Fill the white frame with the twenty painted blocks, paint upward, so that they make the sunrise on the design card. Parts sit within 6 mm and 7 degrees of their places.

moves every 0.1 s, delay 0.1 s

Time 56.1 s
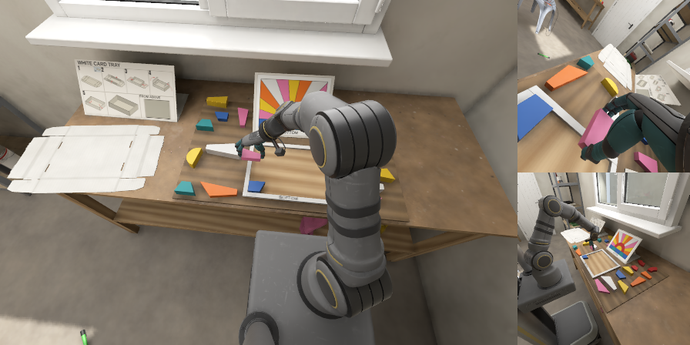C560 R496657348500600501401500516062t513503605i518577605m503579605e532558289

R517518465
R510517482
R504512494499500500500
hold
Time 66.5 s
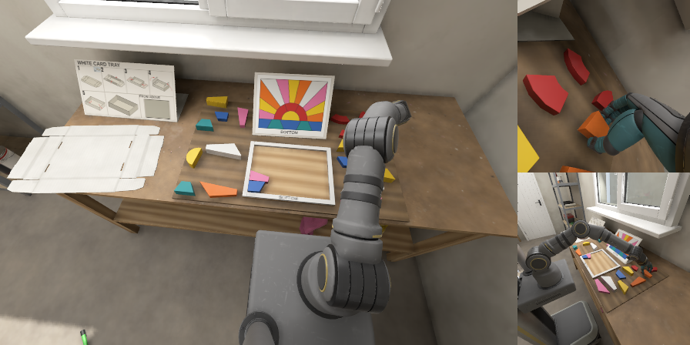C560 R610664393517599498514500599028t512517605i518558606m504558605e552585314

R474480473499540500500e430493497
R470492469499547500500e418513500
R468495467500550499500e417530499
R469496467500551499500e426541497
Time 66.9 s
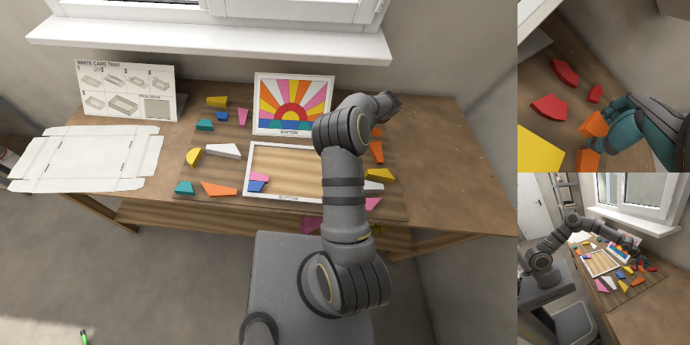C560 R601658384513599489555502583028t512517605i518558606m503558605e528585314

R469496467500551498500e438547494
R469497467500551498500
R468499466500551499500
R468499465499552499500
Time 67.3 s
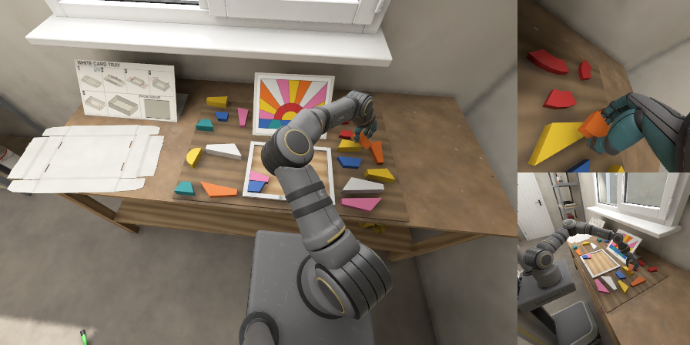C560 R589657371504599484595501532028t512517605i518558606m503558605e510599311

R469500465499552500500
R469500465499551500500
R469500465499551500500e496515500
R468500465498551500500
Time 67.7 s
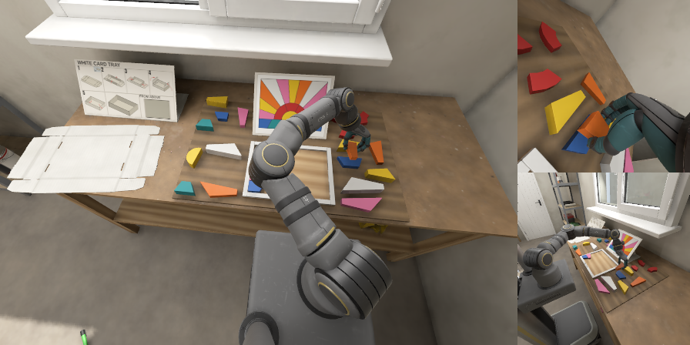C560 R580657361496599485598501480028t512517605i518558606m503558605e506605310

R469500464498551500500t502512498
R469501464498551500500
R469500464499551501500
R468502465499551501500e502478497
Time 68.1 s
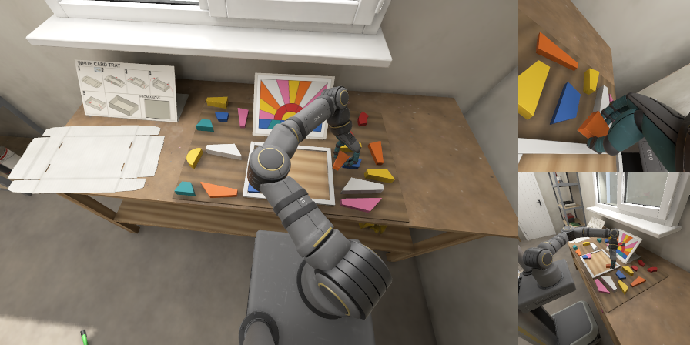C560 R569657348488599489570500428028t513517605i518558606m503558605e505606309

R469504465499550501500e505464495
R472512468499544501500e506462494
R476520473499537501500e504477496
R484524482499524501500e502492499
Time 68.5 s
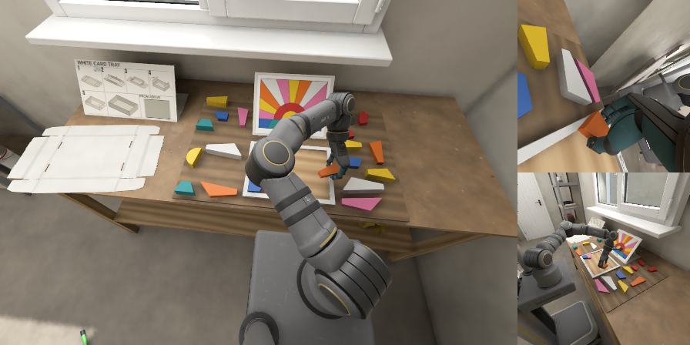C560 R558660336483599498516501401028t513517605i518558606m503558605e506595307

R491523491499513501500
R497515497
hold
hold
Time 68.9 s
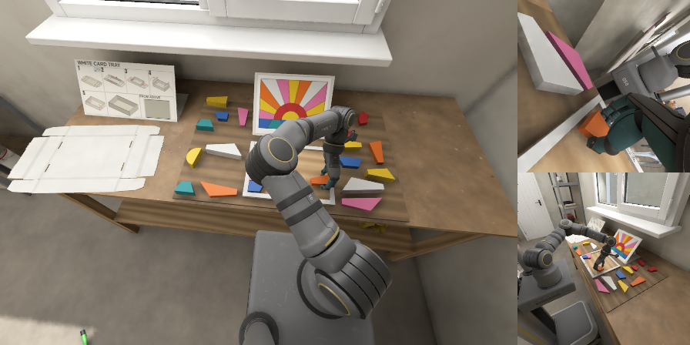C560 R555666334483598500505500400028t513517605i518558606m503558605e506596308

R501500500500500500500
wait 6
R501500499500502500500
R500501499499503500500
R500502499499503499500
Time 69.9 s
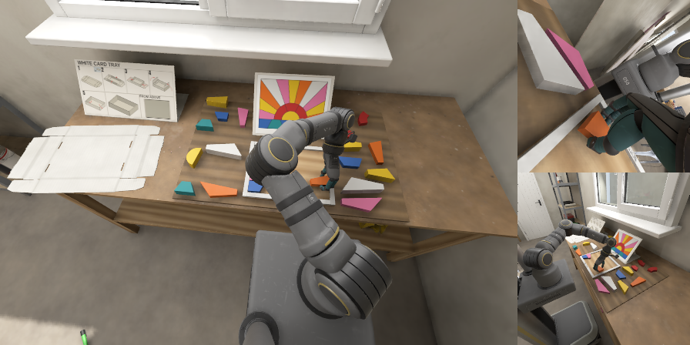C560 R555667334483599500503500400028t513517605i518558606m503558605e507596308

R500503499499502499500
R501504499
R502505499
R502505499
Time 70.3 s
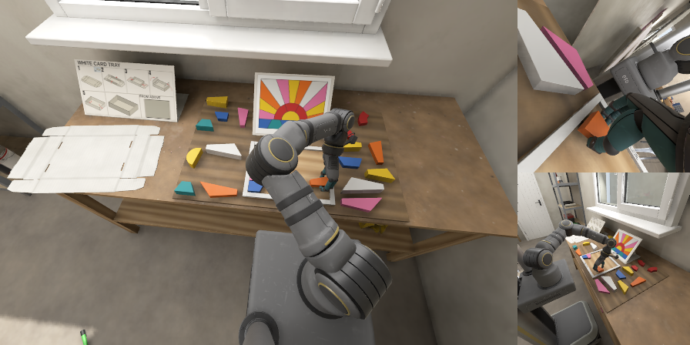C560 R555668334484599499502499400028t513517605i518558606m503558605e507597308

R502505500
R501505500
hold
hold
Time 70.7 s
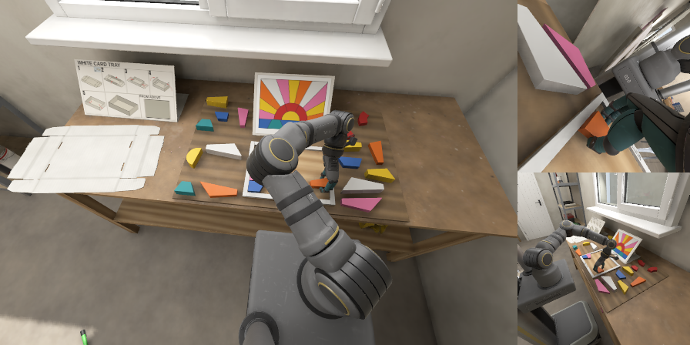C560 R556670334484599499502499400028t513517605i518558606m503558605e507598309

hold
hold
R501500500t501506499i499495499m500499500
Rt501500500i500499500m500499500
Rt500499500i500501500m500501500
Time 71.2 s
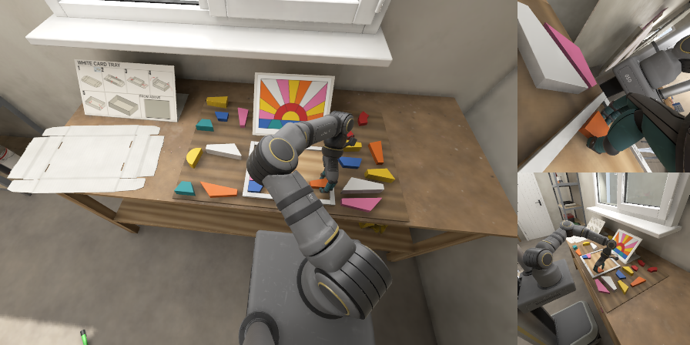C560 R556670334484599499502499400029t513516605i518558606m503558605e507598309

Rt500499500i500502500m500502500
Rt500498500i500502500m500503500
Rt500497500i500503500m500504500
Rt500496500i500505500m500506500
Rt500499500
